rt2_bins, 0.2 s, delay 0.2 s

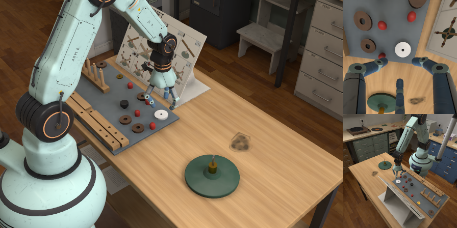R 428 -81 95, -1 -1 -100, 80 -60 0, 61, tips 0 -39 146, 33 19 146, -33 19 147. Base. Camera -505 -771 1039, 62 43 -65, 57 -82 -1

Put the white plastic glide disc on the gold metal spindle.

0 129 130 122 127 127 139 145 128 128 128 128 128 128 128 128 128 128 128 128
